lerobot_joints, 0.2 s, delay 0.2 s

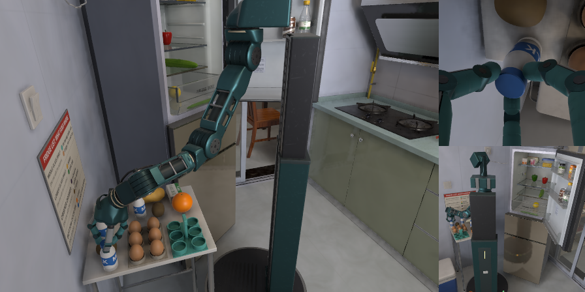R joints -60 35 57 -50 -64 -102, 453 453 919, 27 14 -95, -96 6 -27, 28, tips 0 -22 153, 19 11 152, -20 12 153. Torso joints 767. Base. Camera 16 1031 1529, 14 -90 -42, -99 -14 -2
{"j1.pos": -60.4, "j2.pos": 35.3, "j3.pos": 57.2, "j4.pos": -50.0, "j5.pos": -63.8, "j6.pos": -102.4, "grip.pos": 19, "thumb_x.pos": 0.0, "thumb_y.pos": -21.6, "thumb_z.pos": 152.7, "index_x.pos": 18.6, "index_y.pos": 10.8, "index_z.pos": 152.1, "middle_x.pos": -20.4, "middle_y.pos": 11.8, "middle_z.pos": 152.5, "t1.pos": 767.3, "forward.pos": 0.0, "left.pos": 0.0, "turn_left.pos": 0.0}

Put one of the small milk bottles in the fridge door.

{"j1.pos": -59.0, "j2.pos": 36.0, "j3.pos": 64.9, "j4.pos": -46.3, "j5.pos": -72.8, "j6.pos": -107.7, "grip.pos": 9, "thumb_x.pos": 0.0, "thumb_y.pos": -11.5, "thumb_z.pos": 148.0, "index_x.pos": 7.8, "index_y.pos": 4.9, "index_z.pos": 147.3, "middle_x.pos": -7.8, "middle_y.pos": 4.6, "middle_z.pos": 145.9, "t1.pos": 767.4, "forward.pos": 0.0, "left.pos": 0.0, "turn_left.pos": 0.0}
